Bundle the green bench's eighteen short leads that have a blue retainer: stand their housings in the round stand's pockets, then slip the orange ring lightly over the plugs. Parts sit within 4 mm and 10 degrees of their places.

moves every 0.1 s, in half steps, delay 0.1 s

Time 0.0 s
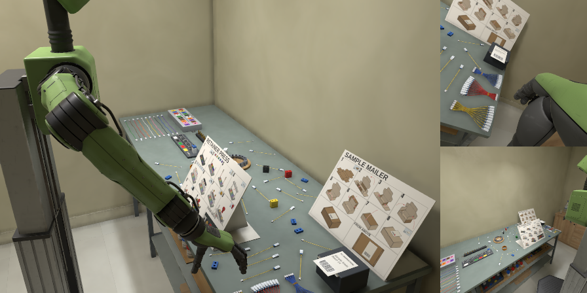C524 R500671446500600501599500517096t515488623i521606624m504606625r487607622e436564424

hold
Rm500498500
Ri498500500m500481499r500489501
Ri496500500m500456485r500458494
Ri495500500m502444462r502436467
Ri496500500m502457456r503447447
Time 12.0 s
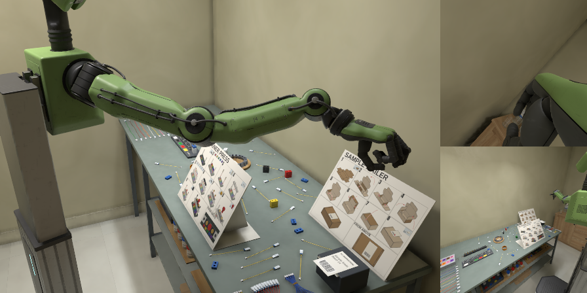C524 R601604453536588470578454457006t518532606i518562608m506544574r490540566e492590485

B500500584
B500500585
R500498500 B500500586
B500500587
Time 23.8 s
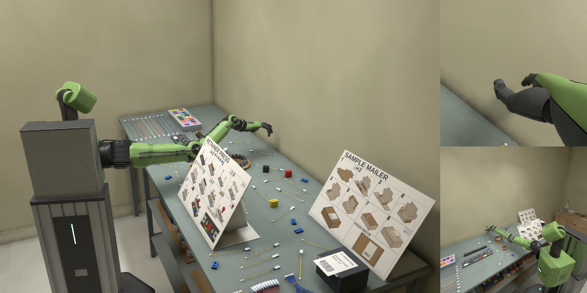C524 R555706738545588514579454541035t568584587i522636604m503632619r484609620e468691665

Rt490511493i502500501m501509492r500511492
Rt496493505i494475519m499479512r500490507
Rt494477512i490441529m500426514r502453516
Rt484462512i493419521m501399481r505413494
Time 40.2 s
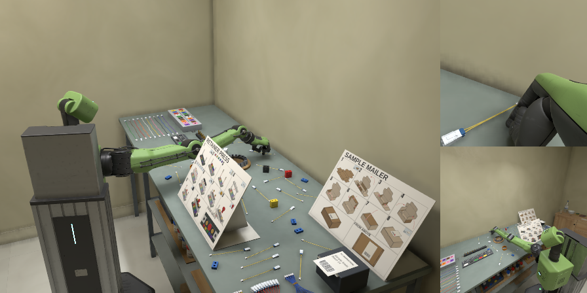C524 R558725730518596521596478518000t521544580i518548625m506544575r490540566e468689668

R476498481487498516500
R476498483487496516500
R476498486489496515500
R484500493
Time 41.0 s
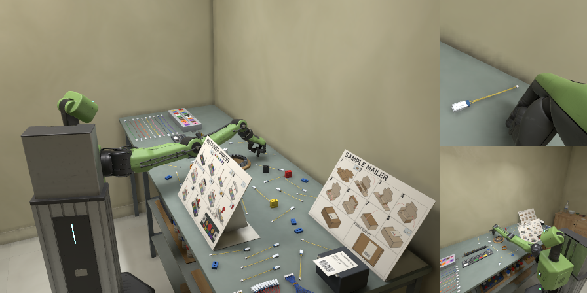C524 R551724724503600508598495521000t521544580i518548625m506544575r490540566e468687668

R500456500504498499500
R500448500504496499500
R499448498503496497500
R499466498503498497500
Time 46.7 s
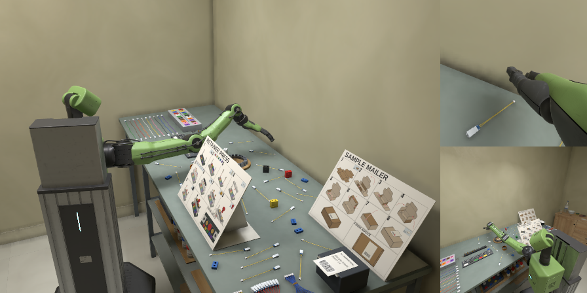C524 R547710734506600500599494509027t560602574i526641599m504647608r483638604e468689684

Rt495478514i491448528m500438518r502460518
Rt483465515i492421522m501401491r505414503
Rt471456505i497426508m502413457r506408468
Rt470463496m502454450r505441449
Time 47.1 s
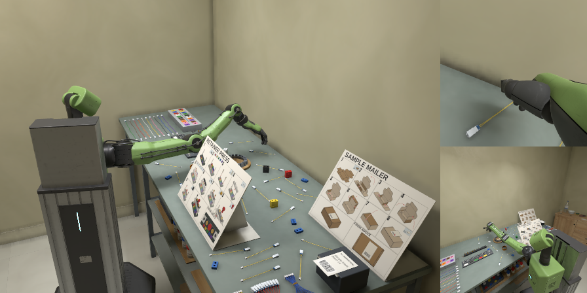C524 R547710734506600500599494509000t548578588i516579629m504568616r486577618e468689684

Rt478474493i501485497r503481459
Rt489488497i500498500
Rt494497496i500498500m500500498r500499494
R506500498499498496500t498498498i500496499r500500498
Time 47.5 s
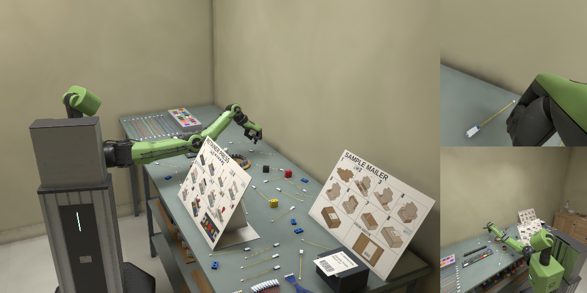C524 R547710734506600500599494509000t523546582i517551625m506543575r490540568e468689684

R519502495496496485500i500497499
R532502492491494476500
R541500490488490466500
R545498492486486460500
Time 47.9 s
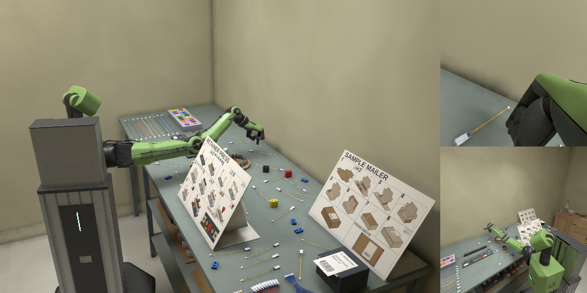C524 R552710733518598496598482513000t522544580i517547624m506543574r490540566e469691682

R543496499485482458500
R535492505484480461500
R526490510484478464500
R518492513485478468500
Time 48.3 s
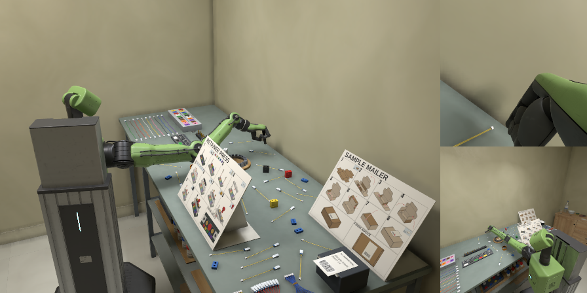C524 R562709732547588490586458529000t522544580i517546624m506543574r490540566e472696676

R511494514487482474500
R504496512492486483500
hold
R500500503499498498500
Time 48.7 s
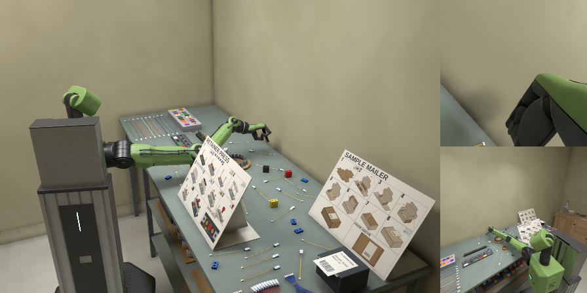C524 R564708735562578490574448543000t522544580i517546624m506543574r490540566e473698671

R500500500
hold
R502504499506502501500
R505512503517504502500
R509520505532508505500
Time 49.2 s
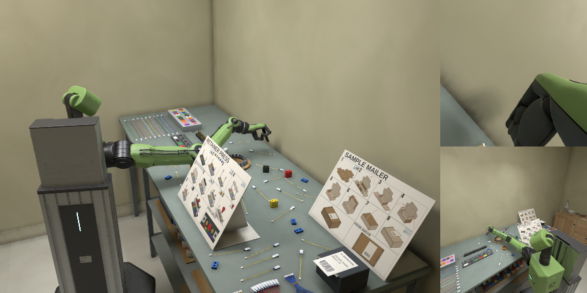C524 R564708735562578490574447543000t522544580i517546624m506543574r490540566e473698671

R513530507542510507500
R515538506540510509500
R511548504529506507500
R504548502515502506500
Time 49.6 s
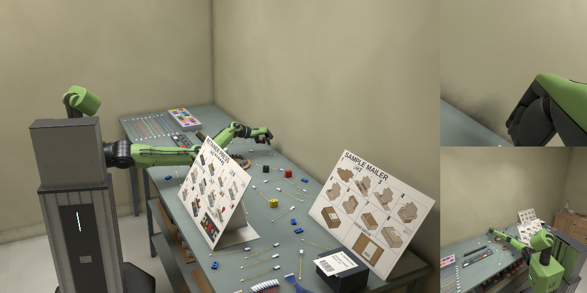C524 R567714737558581508579442522000t522544580i517546624m506543574r490540566e473700671

R501540502505500503500
R500528500
R500520500
R500512500498500501500e498504501
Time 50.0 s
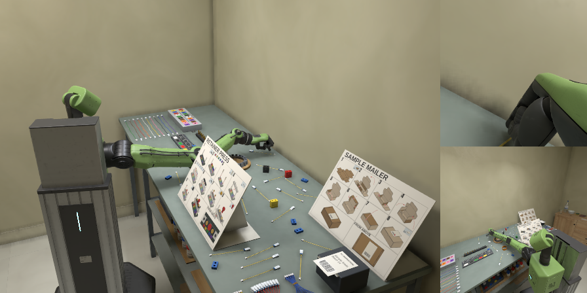C524 R568722738555582513580443517000t522544580i517546624m506543574r490540566e473703670

R500506500e498494501
hold
hold
R501500502500500500500
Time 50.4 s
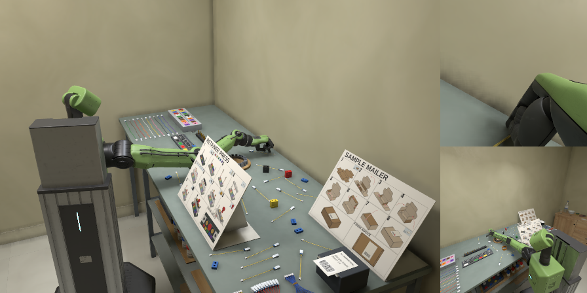C524 R568725737555583513581444518000t522544580i517546624m506543574r490540566e472703671

hold
hold
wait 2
R498498501
hold
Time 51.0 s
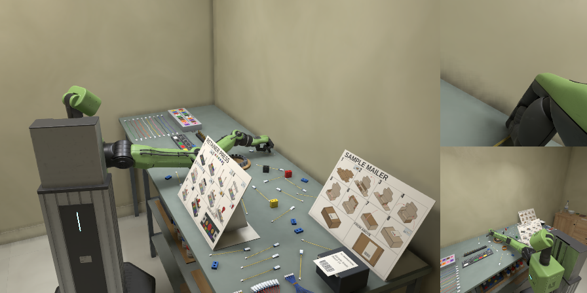C524 R568725737555583513581444518000t522544580i517546624m506543574r490540566e472703671

hold
hold
R498500494497502500500
R497498490494506502500
R496498485493508503500
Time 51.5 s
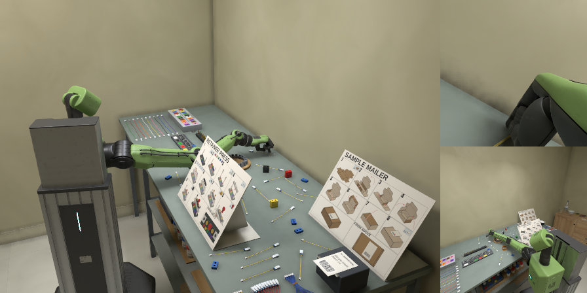C524 R567725737555583512581444518000t522544580i517546624m506543574r490540566e472703671

R495500484491508502500
R492500481488508502500
R490498478484510503500
R486498476481510502500
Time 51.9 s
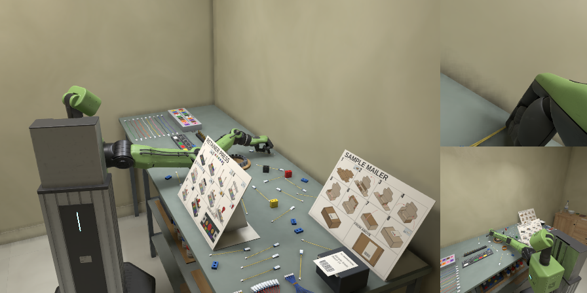C524 R567725734554584505583446517000t522544580i517546624m506543574r490540566e473703670

R481498477478508502500
R481500477478508502500
R480500478477506503500
R479500481476504502500
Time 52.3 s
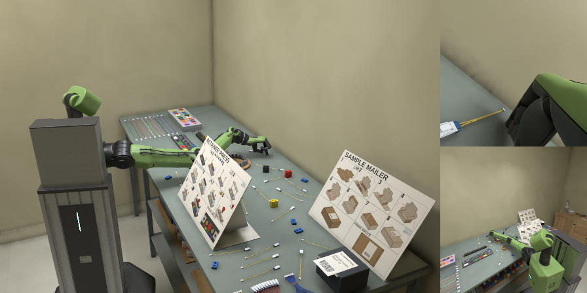C524 R563725728552584489585450519000t522544580i517546624m506543574r490540566e473703668

R478500482476504502500
R476500483476504502500
R473500486477502503500
R472500487477502503500
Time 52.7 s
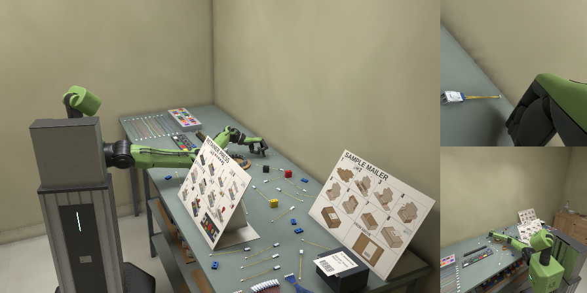C524 R558725723551581471586455525000t522544580i517546624m506543574r490540566e474703667

R473500488478500502500
R484500493486500501500
R495498497
R499490498
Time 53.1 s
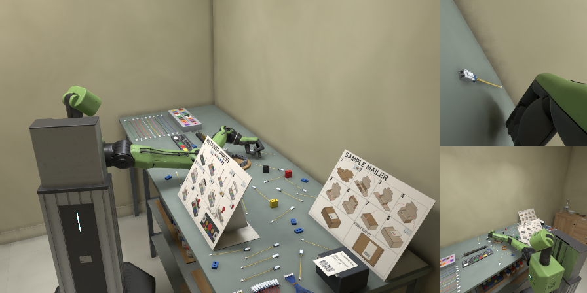C524 R553725720550577459587461531000t522544580i517546624m506543574r490540566e474703666

R498480501502500499500
R498466501503500498500
R499456498503502498500
R499448498502502496500
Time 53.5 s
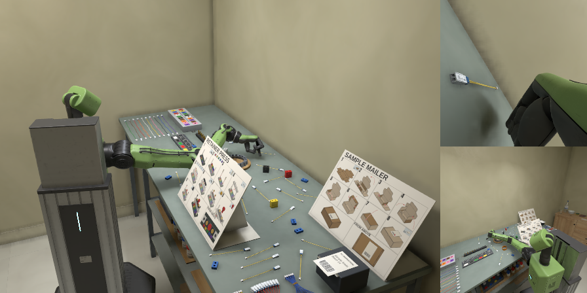C524 R553721720550577460586460531000t522544580i517546624m506543574r490540566e474702666

R499448498502500496500
R500466500
R500488500502500499500
hold
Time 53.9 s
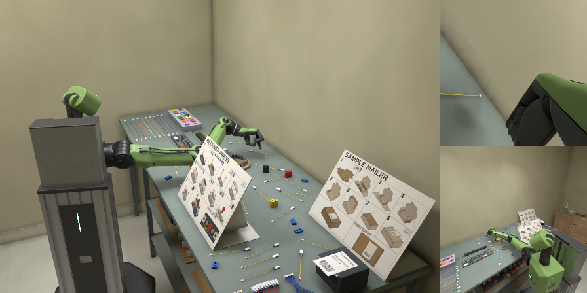C524 R553711720551576461586458530000t522544580i517546624m506543574r490540566e475698666

hold
Ri500502501
Rt499500507i498510503
Rt497492529i497529505
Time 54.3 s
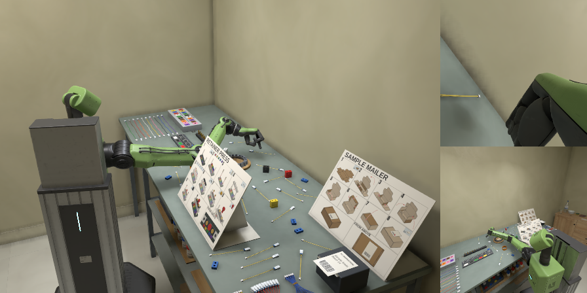C524 R553711720552576461585457529000t522544580i517547624m506543574r490540566e475698666

Rt495468543i497546502
Rt495450535i499544498
Rt497451516i501533495
Rt499471502
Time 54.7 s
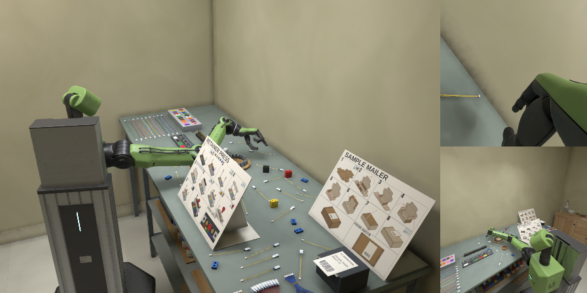C524 R553711720552576461585457529032t517519622i514589628m506543574r490540566e475698666

Rt499488498
Rt499495499
hold
hold
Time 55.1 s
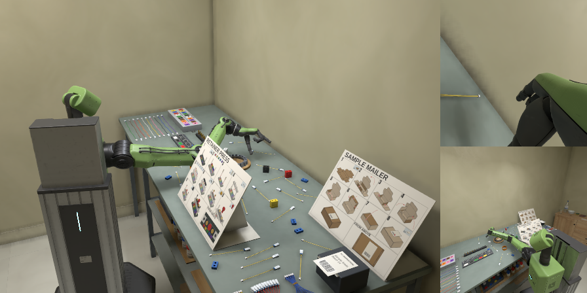C524 R553711720552576461585457529071t515489623i515605624m506543574r490540566e475698666

R485500520507496509500t500509501i500496501
R469498545512492518500t500516501i499489501
R458492572514480524500t500516499i499488501
R452486590513472526500t500512494i500487495
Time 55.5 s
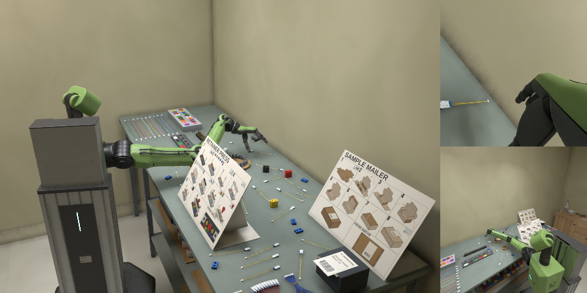C524 R549711727546583468588463531057t515499624i515597625m506543574r490540566e474700669

R448494598519474531500t500512487i500488489
R448506601527484534500t501510485i501487483
R443510599532492536500t501510488i501489487
R441506593532500536500t502512493i502490493
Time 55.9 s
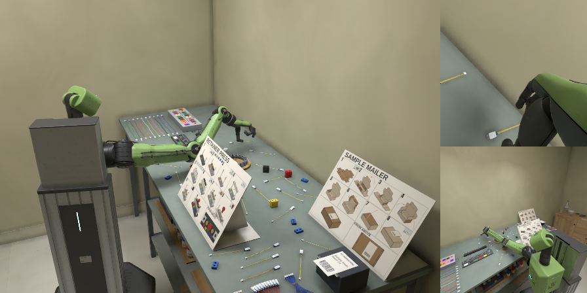C524 R539711746532594486588476540035t515513613i515582615m506543574r490540566e466700684

R446498577527502530500i501490498
R455494556520502522500t501509499i501492500
R475496530510502512500t500503499i501496498m500500499r500500499
R493498511t499497500i500497500m501500500r499500500
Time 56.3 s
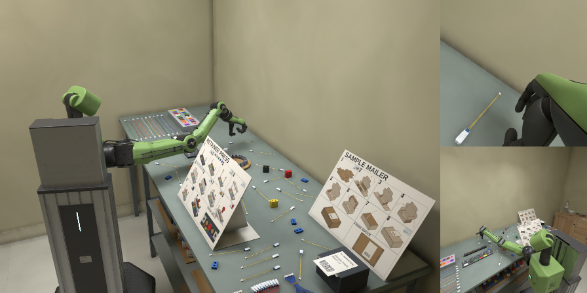C524 R526711764509599505593490537016t517525606i517569608m506543574r490540566e459695696

Rt500503500i500496500r499500500
R500498500500500500500t500502499i501492498m500500499r500500499
R500498500t500502500i500498500m499500500r501500500 B500500499
Rt500500499i500498500 B497500489
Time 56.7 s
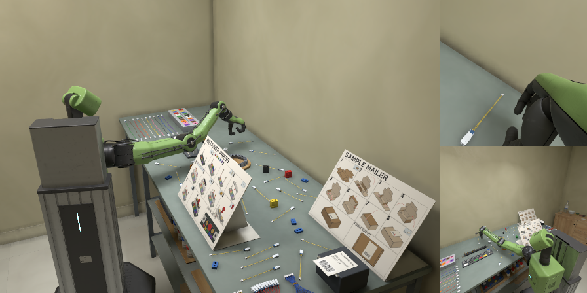C524 R525711764508600506593490536011t517527606i518563606m506543574r490540566e459694697

Rt501508498i501494498m500500498r500500498 B492500472
R503498495t501502501i500501501m500500501r500500501 B487501453
R506498492t500503500i500498499m501500500r499500500 B484501443
Rt500497502i499505502m500500502r500500501 B485501445
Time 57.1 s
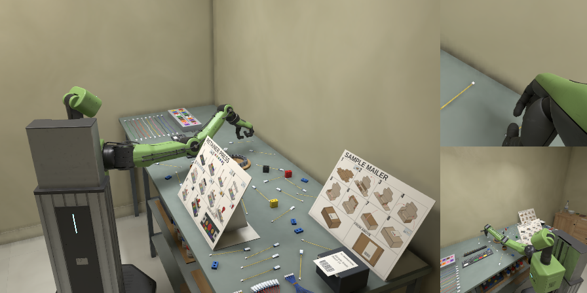C524 R539711743509600505596490527006t518531605i518561607m506543573r490540565e464694686

R499498501 B488500457
B493500475
R496500505
R495502506
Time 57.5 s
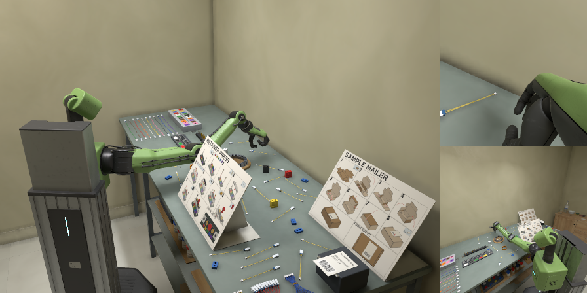C524 R552711717509600505598491517010t517529607i517565608m506543574r490540566e473694666

hold
hold
hold
hold
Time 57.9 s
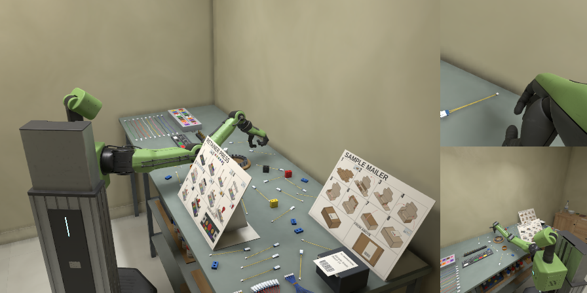C524 R551711719509600504598490517010t517529607i517565608m506543574r490540566e472694666

hold
R504498485499502502500
R512494471497506503500
R512492463497506503500
R511494465497506503500
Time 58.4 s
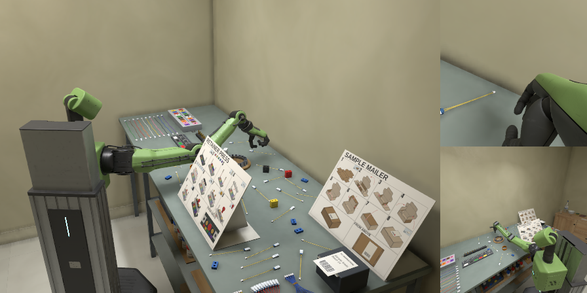C524 R552711716508600503598492515010t518529607i517565608m506543574r490540566e473693665

R507498480
R501500493
R498500499500500500500
hold
hold
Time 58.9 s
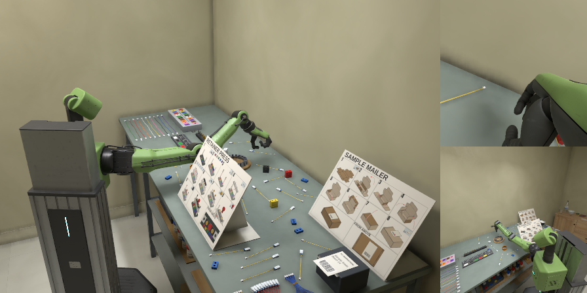C524 R554710711506600502599493512010t518529607i517565608m506543574r490540566e474692663

hold
R500500500500500500500
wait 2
R498498499
R498488499e500490500
R498472499e500474500
R500458500e500462500
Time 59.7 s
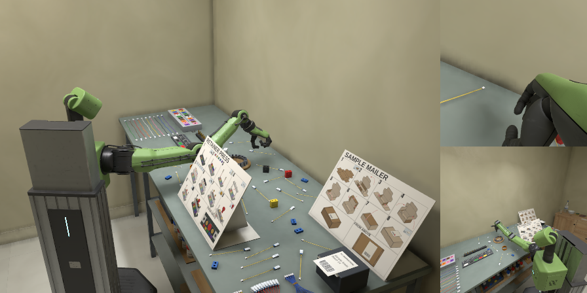C524 R554709711506600501599494512010t518529607i517565608m506543574r490540566e474692663

R500456500e500456500
R500464500e500460500
R500480500e500476500
Re500492500
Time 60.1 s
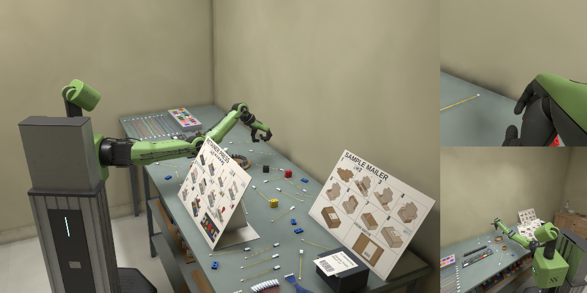C524 R554700711506600502599493512010t518529607i517565608m506543574r490540566e474683663

R499500502
hold
hold
hold
Rt505503501i499504503m500500502
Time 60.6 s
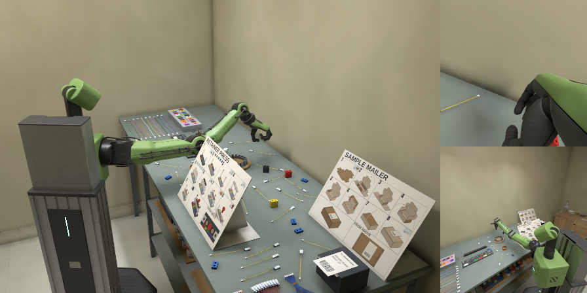C524 R554700711506600502599493512010t518529607i517565608m506543574r490540566e474682663

Rt527516502i499524509m499502517r500499509
Rt543534494i502553505m498534547r498511537
Rt543550480i507564493m498587541r495554554
Rt521556469i508549485m499605510r493597528
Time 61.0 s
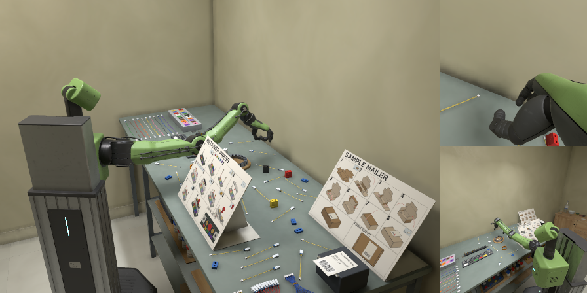C524 R554700711506600502599493512015t551549608i517601618m505555609r490541589e474682663

Rt498547469i508525486m500580482r494595495
Rt491527481i504509492m501526486r498549484
Rt494509493i501501500m500503497r500512492
Rt497492507i494477518m499478513r500490507
